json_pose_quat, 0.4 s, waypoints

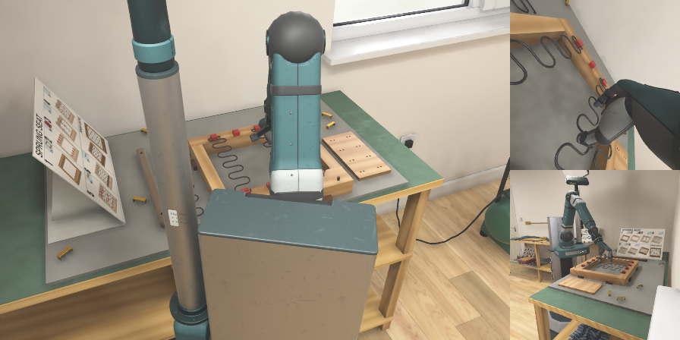R 534 99 89, 13 -23 -97, 86 51 -1, 41, tips 15 9 125, 15 85 125, 6 44 74. Base. Camera -540 -33 830, 78 14 -61, 17 -99 -1
{"arm": {"position": [0.534, 0.099, 0.089], "rotation": [0.112, 0.488, 0.863, -0.068], "gripper": 0.041, "thumb": [0.015, 0.009, 0.125], "index": [0.015, 0.085, 0.125], "middle": [0.006, 0.044, 0.074]}, "base": [0.000, 0.000, 0.000]}

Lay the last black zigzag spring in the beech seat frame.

{"arm": {"position": [0.533, 0.100, 0.115], "rotation": [0.112, 0.489, 0.862, -0.068], "thumb": [0.015, 0.008, 0.125]}}
